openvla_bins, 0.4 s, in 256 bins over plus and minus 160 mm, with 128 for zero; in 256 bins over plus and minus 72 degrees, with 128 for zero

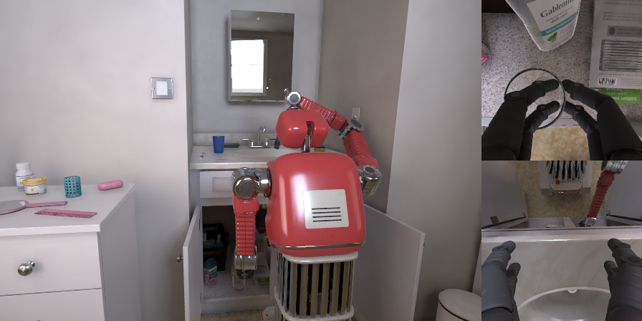R 253 -73 1416, -1 98 18, -99 2 -14, 126, tips 18 -74 147, 18 74 147, -18 74 147, -18 -74 147. L 23 671 1638, -6 84 53, 99 -1 14, 2, tips 18 6 146, 18 -12 146, -18 -10 146, -18 7 146. Camera 1033, 1 -98 -18

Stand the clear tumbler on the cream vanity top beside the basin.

128 128 128 128 128 128 255 128 128 128 128 128 128 128 128 128 128 128 128 128 128 128 128 128 128 0 128 113 114 128 148 107 128 147 106 128 109 108
